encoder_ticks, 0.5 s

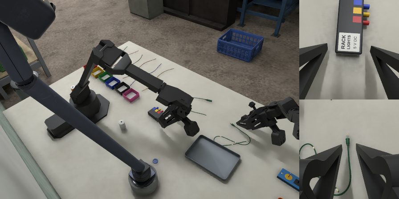R joints 31 29 95 50 50 99, 426 -115 34, -9 63 -77, 97 -11 -20, 21. L joints 68 36 80 -13 95 -22, 250 126 32, 1 55 -83, 100 -3 -1, 66. Camera -201 -368 789, 44 58 -69, 72 -68 -11
2396,2380,3132,2615,2620,3179,21,2818,2460,2961,1903,3128,1798,66

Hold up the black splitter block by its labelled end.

2408,2407,3117,2628,2609,3175,22,2813,2462,2993,1900,3095,1804,66
